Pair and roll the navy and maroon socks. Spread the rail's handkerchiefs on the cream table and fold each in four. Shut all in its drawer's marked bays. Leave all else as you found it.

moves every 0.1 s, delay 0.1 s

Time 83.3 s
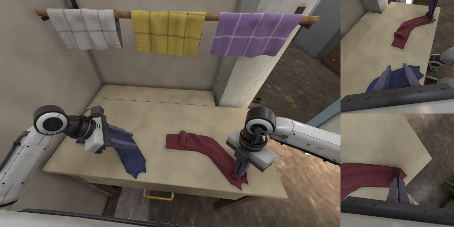C549 R568631288514597478550475417004e620562260 L463616315553582523540500408043e393595242 E506549

R497505505490500494500e479495526
R497507504492500495500e481497521
R498507504493500496500e484499516
R499504502496500497500e490500509
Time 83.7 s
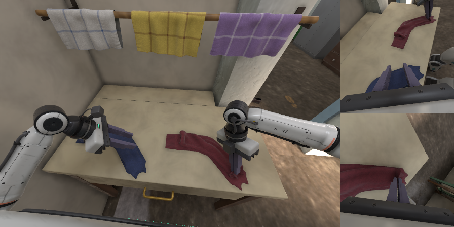C549 R566634290523590463547457423004e611560272 L463616315553582523540500408043e393595242 E506549

hold
hold
hold
hold
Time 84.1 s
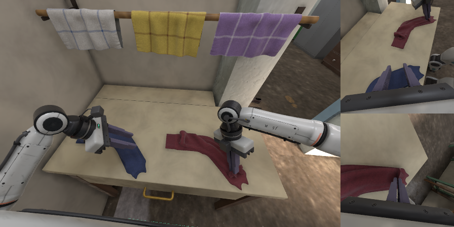C549 R566634291525588460545453425004e608560274 L463616315553582523540500408043e393595242 E506549

hold
R500497502502499502519
R499492503504499503523e507490498
R498488503506500504500e512487495
R498486502508500505529
